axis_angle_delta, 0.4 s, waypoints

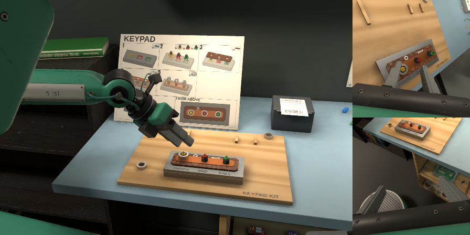R 374 -320 184, 49 54 -68, 72 -69 -4, 110. L 656 0 96, 29 -60 -75, -47 -77 44, 40. Camera 0 -205 523, 84 28 -46, 30 -95 -3

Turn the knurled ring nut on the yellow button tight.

right position: 0.0 0.0 0.0; rotation: -0.53 -0.85 0.02 0.1
left position: 0.0 0.0 0.9; rotation: 0.02 0.61 0.79 45.6
